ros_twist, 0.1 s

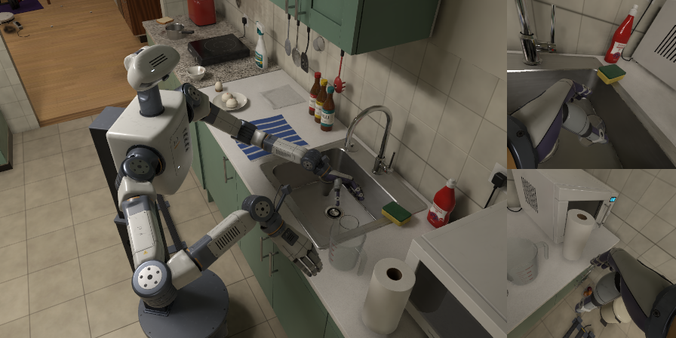R 584 -286 1135, 20 20 -96, 86 -50 7, 92, tips 15 -7 124, 21 97 127, 4 102 125, -12 101 122, -27 98 106. L 730 186 929, 37 -69 -62, -88 -47 0, 93, tips 15 7 124, 21 -100 126, 4 -101 126, -13 -101 122, -27 -97 106. Base. Camera 607 -1041 2106, -16 74 -65, 98 20 -2

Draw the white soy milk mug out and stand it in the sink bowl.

right_twist: {linear: {x: 0.000, y: 0.000, z: 0.000}, angular: {x: 0.00, y: 0.00, z: 0.00}}
right_gripper: {position: 0.092}
right_thumb: {thumb_x: 0.000, thumb_y: 0.000, thumb_z: 0.000}
right_index: {index_x: 0.000, index_y: 0.000, index_z: 0.000}
right_middle: {middle_x: 0.000, middle_y: 0.000, middle_z: 0.000}
right_ring: {ring_x: 0.000, ring_y: 0.000, ring_z: 0.000}
right_little: {little_x: 0.000, little_y: 0.000, little_z: 0.000}
left_twist: {linear: {x: -0.019, y: 0.036, z: 0.136}, angular: {x: 0.00, y: 0.00, z: 0.00}}
left_gripper: {position: 0.093}
left_thumb: {thumb_x: 0.000, thumb_y: 0.000, thumb_z: 0.000}
left_index: {index_x: 0.000, index_y: 0.000, index_z: 0.000}
left_middle: {middle_x: 0.000, middle_y: 0.000, middle_z: 0.000}
left_ring: {ring_x: 0.000, ring_y: 0.000, ring_z: 0.000}
left_little: {little_x: 0.000, little_y: 0.000, little_z: 0.000}
cmd_vel: {linear: {x: 0.000, y: 0.000}, angular: {z: 0.00}}
